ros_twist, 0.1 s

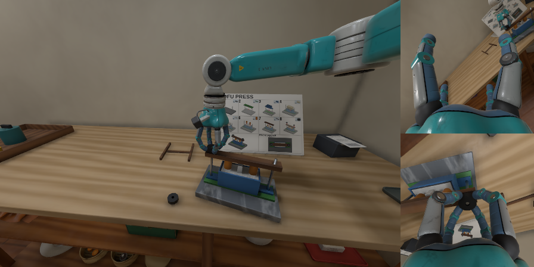R 447 -271 152, 1 0 -100, 95 -32 1, 29, tips 0 -21 123, 22 0 123, 0 21 123, -21 0 123. L 343 319 389, 59 -80 -7, -80 -59 5, 126, tips 0 73 123, 73 0 123, 0 -73 123, -73 0 123. Base. Head -31 24. Camera 155 -48 361, 78 -47 -41, -52 -85 0

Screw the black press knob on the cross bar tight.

right_twist: {linear: {x: 0.004, y: 0.001, z: -0.001}, angular: {x: 0.01, y: 0.01, z: -2.15}}
right_gripper: {position: 0.013}
right_thumb: {thumb_x: 0.000, thumb_y: 0.022, thumb_z: -0.012}
right_index: {index_x: -0.027, index_y: 0.000, index_z: -0.018}
right_middle: {middle_x: 0.000, middle_y: -0.026, middle_z: -0.017}
right_ring: {ring_x: 0.027, ring_y: 0.000, ring_z: -0.017}
left_twist: {linear: {x: 0.000, y: 0.000, z: 0.000}, angular: {x: 0.00, y: 0.00, z: 0.00}}
left_gripper: {position: 0.126}
left_thumb: {thumb_x: 0.000, thumb_y: 0.000, thumb_z: 0.000}
left_index: {index_x: 0.000, index_y: 0.000, index_z: 0.000}
left_middle: {middle_x: 0.000, middle_y: 0.000, middle_z: 0.000}
left_ring: {ring_x: 0.000, ring_y: 0.000, ring_z: 0.000}
cmd_vel: {linear: {x: 0.000, y: 0.000}, angular: {z: 0.00}}
head: {pan: 0.00, tilt: 0.00}
